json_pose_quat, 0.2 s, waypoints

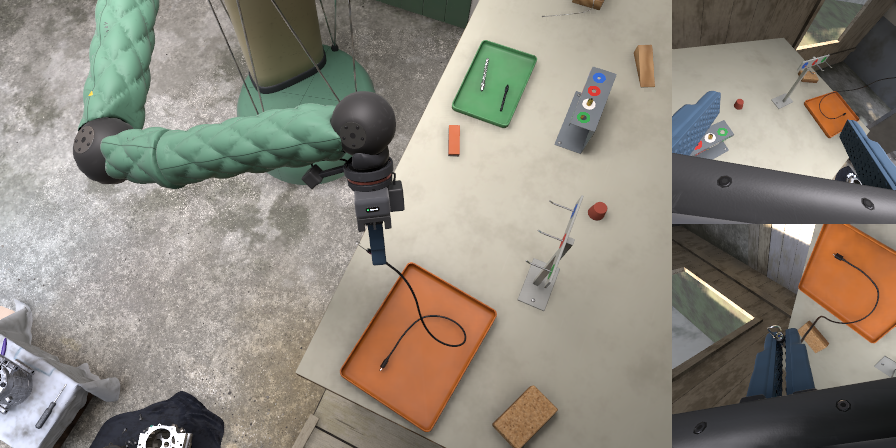R 953 -185 371, 60 -23 -77, -70 31 -64, 6. L 642 367 437, 88 -27 -38, -19 -96 23, 110. Camera 1214 -307 1230, -36 9 -93, 45 89 -9
{"right": {"position": [0.953, -0.185, 0.371], "rotation": [0.199, -0.517, 0.786, -0.275], "gripper": 0.006}, "left": {"position": [0.642, 0.367, 0.437], "rotation": [0.149, 0.831, -0.020, 0.536], "gripper": 0.110}}

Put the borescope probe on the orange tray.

{"right": {"position": [0.956, -0.182, 0.348], "rotation": [0.213, -0.445, 0.828, -0.266]}, "left": {"rotation": [0.148, 0.831, -0.020, 0.536]}}
